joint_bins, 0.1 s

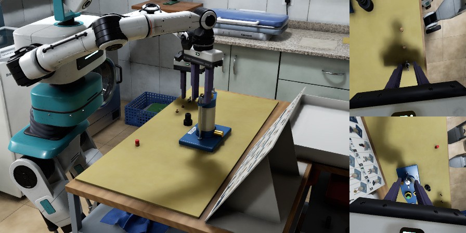R joints 116 2 -112 53 -57 90 168, 553 -29 189, 0 0 -100, -85 52 0, 46. L joints 104 66 -109 110 -87 82 122, 422 330 34, 0 0 -100, -98 18 0, 39. Torso joints 322. Base. Camera 821 -1281 713, -25 87 -42, 96 28 1

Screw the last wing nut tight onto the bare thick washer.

128 128 128 128 128 128 128 91 127 127 128 127 128 127 128 77 128 128 128 128
